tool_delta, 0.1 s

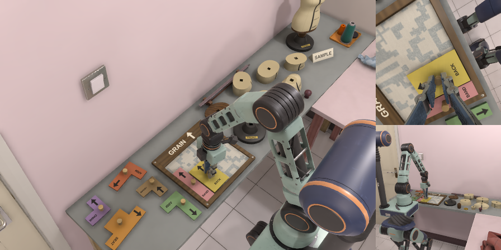R 85 1241 769, 0 100 1, 56 1 -83, 15. Base. Camera 1284, 0 78 62, 100 0 0

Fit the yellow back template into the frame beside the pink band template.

R497503503500500500485 B500500500
